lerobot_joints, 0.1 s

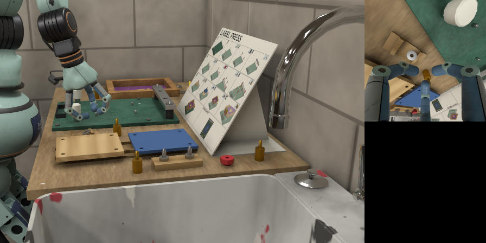R joints 56 16 137 58 28 -132, 242 -257 57, 30 7 -95, 87 39 31, 28, tips 0 -22 132, 19 11 132, -19 11 132. Torso joints 268. Base. Camera 239 -1384 391, 20 93 -30, 98 -21 1
{"j1.pos": 55.7, "j2.pos": 15.8, "j3.pos": 136.6, "j4.pos": 58.1, "j5.pos": 28.1, "j6.pos": -132.1, "grip.pos": 19, "thumb_x.pos": 0.0, "thumb_y.pos": -21.7, "thumb_z.pos": 132.3, "index_x.pos": 19.1, "index_y.pos": 11.0, "index_z.pos": 132.3, "middle_x.pos": -18.7, "middle_y.pos": 10.8, "middle_z.pos": 132.3, "t1.pos": 268.2, "forward.pos": 0.0, "left.pos": 0.0, "turn_left.pos": 0.0}

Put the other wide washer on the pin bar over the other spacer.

{"j1.pos": 57.6, "j2.pos": 16.4, "j3.pos": 137.3, "j4.pos": 61.0, "j5.pos": 28.8, "j6.pos": -113.6, "grip.pos": 19, "thumb_x.pos": 0.0, "thumb_y.pos": -21.6, "thumb_z.pos": 132.3, "index_x.pos": 18.7, "index_y.pos": 10.4, "index_z.pos": 132.2, "middle_x.pos": -18.8, "middle_y.pos": 10.9, "middle_z.pos": 132.2, "t1.pos": 268.2, "forward.pos": 0.0, "left.pos": 0.0, "turn_left.pos": 0.0}
